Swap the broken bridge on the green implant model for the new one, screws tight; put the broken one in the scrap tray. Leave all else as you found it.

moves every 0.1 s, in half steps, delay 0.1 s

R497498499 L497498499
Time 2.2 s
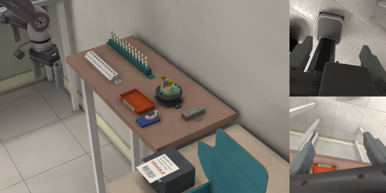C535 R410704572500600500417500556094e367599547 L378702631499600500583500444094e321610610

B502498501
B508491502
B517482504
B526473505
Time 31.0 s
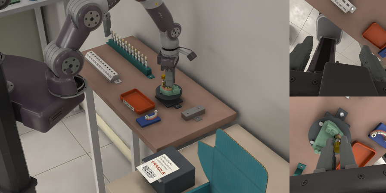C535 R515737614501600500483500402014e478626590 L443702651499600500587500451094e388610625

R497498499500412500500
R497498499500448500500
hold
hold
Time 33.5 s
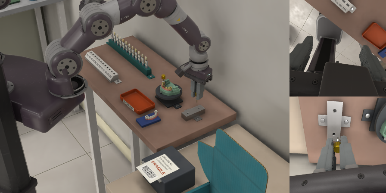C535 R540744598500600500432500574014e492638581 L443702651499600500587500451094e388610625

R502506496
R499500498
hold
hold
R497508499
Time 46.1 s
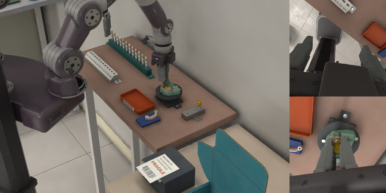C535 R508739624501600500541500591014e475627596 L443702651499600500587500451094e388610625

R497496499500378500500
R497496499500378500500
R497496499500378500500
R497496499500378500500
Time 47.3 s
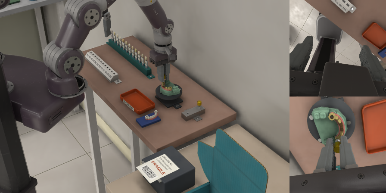C535 R508739623500600500420501440014e474627596 L443702651499600500587500451094e388610625

R496496500500376500500
R496496500500378500500
R497496499500380500500
R497496499500394500500
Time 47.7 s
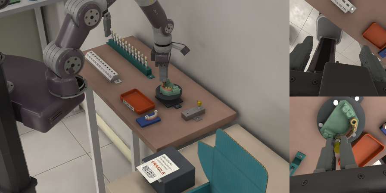C535 R508739623500600500495500400014e474627596 L443702651499600500587500451094e388610625

R497496499500414500500
R497496499500448500500
R496496498500480500500
hold
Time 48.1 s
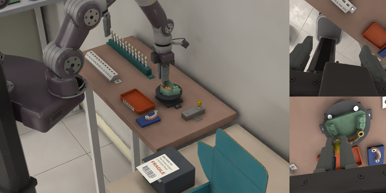C535 R508738624500600500545500411014e474627596 L443702651499600500587500451094e388610625

hold
hold
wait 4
R496494498500532500511
R496494498500566500500
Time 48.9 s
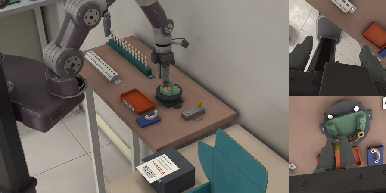C535 R508738624500600500545500411014e474627596 L443702651499600500587500451094e388610625

R496496498500594500500
R496498498500610500500
R497498499500620500500
R497498499500622500500
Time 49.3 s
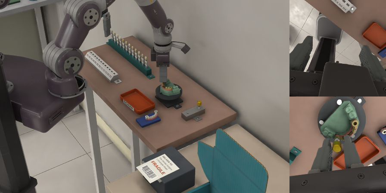C535 R508738623500600500486501401025e474626596 L443702651499600500587500450094e388610625

R497498499498622501500
R497498499498622501500
R497498499499624498500
R496498500499624498500
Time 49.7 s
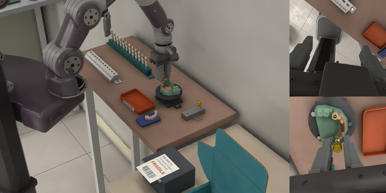C535 R508738623500600500415500448025e474627596 L443702651499600500587500451094e388610625

R496498500500622500500
R497498499500622500500
R496498498500622500500
R497498499500622500500
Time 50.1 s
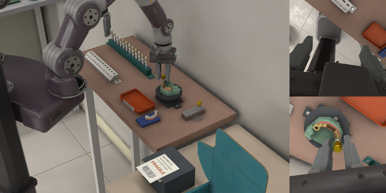C535 R508738623500600500406500533025e474627596 L443702651499600500587500451094e388610625

R497498499500622500500
R497498499500620500500
R496498498500622500500
R496498498500622500500
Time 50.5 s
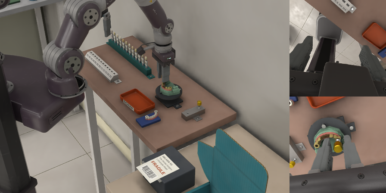C535 R508738623500600500465500594025e474627596 L443702651499600500587500451094e388610625

R497498499500622500500
R497496499499622498500
R497496499499622498500
R497498499500622500500
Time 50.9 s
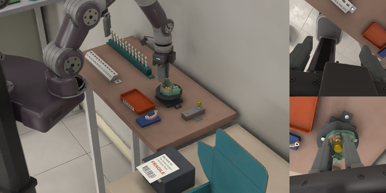C535 R508738623500600500550500586025e474627596 L443702651499600500587500451094e388610625

R497498499500624500500e507496503 Le501502502
R497498499500622500500
R497498499499622498500
R497498499499618498500
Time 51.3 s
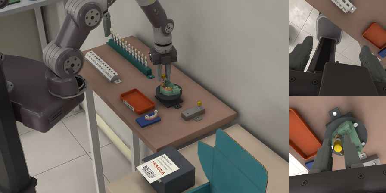C535 R508738623500600500599500516025e475626596 L443702651499600500587500451094e388610625

R497496499500606500500
R497496499502586499500
R497498499499552498500
hold
